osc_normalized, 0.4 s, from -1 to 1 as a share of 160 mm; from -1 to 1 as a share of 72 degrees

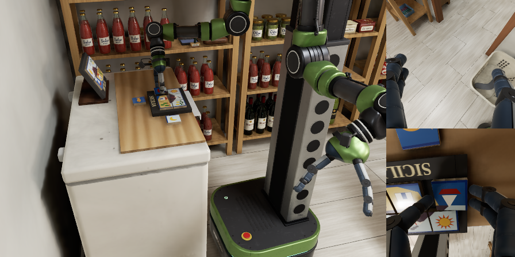R 447 -236 901, 0 1 -100, -6 -100 -1, 55, tips 0 -36 145, 12 36 147, -12 36 147. L 242 653 1012, 55 50 -67, 58 -81 -13, 126, tips 0 75 145, 12 -74 147, -12 -74 147. Base. Camera 684 1091 1536, -23 -81 -53, -96 28 -1

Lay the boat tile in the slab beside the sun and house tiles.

[0.006, 0.080, 0.021, 0.079, -0.001, -0.002, 0.08, 0.000, -0.007, 0.000, 0.000, 0.000, 0.000, 0.000, 0.000, 0.000, 0.000, -0.002, 0.001, 0.000, 0.000, 0.000, -1.00, 0.000, 0.000, 0.000, 0.000, 0.000, 0.000, 0.000, 0.000, 0.000, 0.000, 0.000, 0.000]
